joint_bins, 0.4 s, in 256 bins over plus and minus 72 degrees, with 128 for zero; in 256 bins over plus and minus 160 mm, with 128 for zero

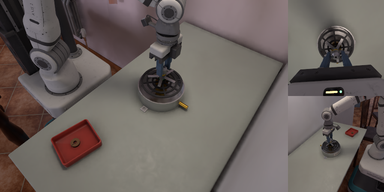R joints -28 9 110 0 61 26, 450 208 136, 0 0 -100, -4 100 0, 35. Torso joints 363. Camera 719 -205 604, -40 47 -79, 75 66 1

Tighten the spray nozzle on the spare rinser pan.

128 128 128 127 128 47 80 128
